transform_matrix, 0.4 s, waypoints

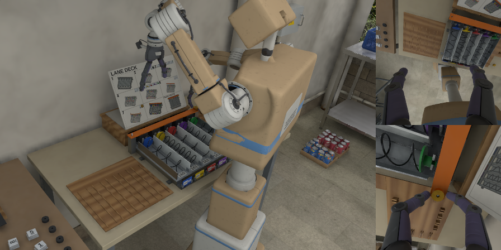R 463 -406 115, 0 0 -100, 100 -4 0, 33, tips 0 -25 146, 0 24 147. L 394 112 495, 0 0 -100, 0 -100 0, 126, tips 0 75 146, 0 -74 147. Base. Camera -305 1108 1105, 39 -74 -55, -85 -52 9
right matrix: 0.042 0.999 0.003 0.463 0.999 -0.042 0.003 -0.406 0.003 0.003 -1.000 0.115; gripper: 0.033; thumb: 0.000 -0.025 0.146; index: 0.000 0.024 0.147
left matrix: 1.000 -0.001 -0.002 0.394 -0.001 -1.000 0.002 0.112 -0.002 -0.002 -1.000 0.495; gripper: 0.126; thumb: 0.000 0.075 0.146; index: 0.000 -0.074 0.147
base: 0.000 0.000 0.000

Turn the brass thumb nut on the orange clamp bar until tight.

right matrix: 0.078 0.997 0.000 0.463 0.997 -0.078 -0.004 -0.405 -0.004 0.000 -1.000 0.114; gripper: 0.022; thumb: 0.000 -0.020 0.146; index: 0.000 0.019 0.147
left matrix: 1.000 -0.001 -0.002 0.394 -0.001 -1.000 0.002 0.111 -0.002 -0.002 -1.000 0.495
